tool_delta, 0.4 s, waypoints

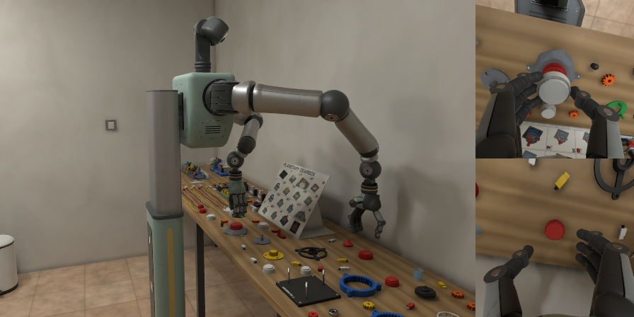R 479 498 1418, -1 100 -1, -58 0 81, 70, tips 0 -45 145, 23 43 147, 0 43 147, -23 43 147. L -13 507 1714, 0 100 0, -45 0 89, 50, tips 0 33 145, 23 -27 146, 0 -35 147, -23 -27 146. Base. Camera 602, 0 15 99, 100 1 0

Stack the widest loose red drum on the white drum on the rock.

R500500516499499500494t500504500i500497500m500497500r500497500 L499501514501500500485t500488498i500503499m500514497r500501500 B500500500
